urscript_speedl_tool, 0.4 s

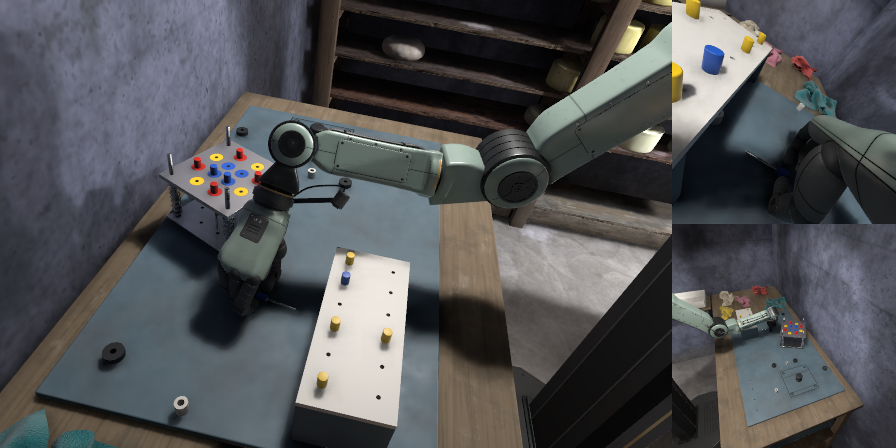R -59 600 480, 0 100 0, -43 0 -90, 11, tips 22 35 129, 24 77 131, 8 53 86, -13 49 77. Base. Camera 1493, 8 66 75, 99 -12 0

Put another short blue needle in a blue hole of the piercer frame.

speedl(in_tool([0.000, 0.000, -0.005, 0.00, 0.00, 0.00]), a=5)
rq_move(233)
set_thumb([0.000, 0.000, 0.000])
set_index([0.000, 0.000, 0.000])
set_middle([0.000, 0.000, 0.004])
set_ring([0.000, -0.001, 0.003])
set_base([0.000, 0.000, 0.000])
